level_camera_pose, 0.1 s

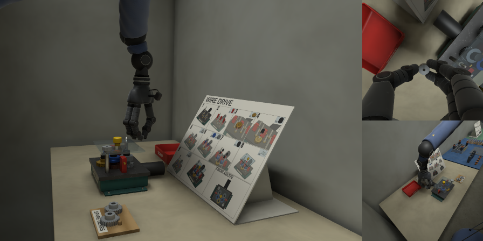R -141 205 1074, -1 100 -1, -57 -1 -82, 14, tips 0 -19 176, 15 18 177, -15 18 177. Camera 323, 0 14 99, 100 -3 0
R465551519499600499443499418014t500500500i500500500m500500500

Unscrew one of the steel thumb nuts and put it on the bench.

R466560522500600500415500447000t500510496i500492497m500493498
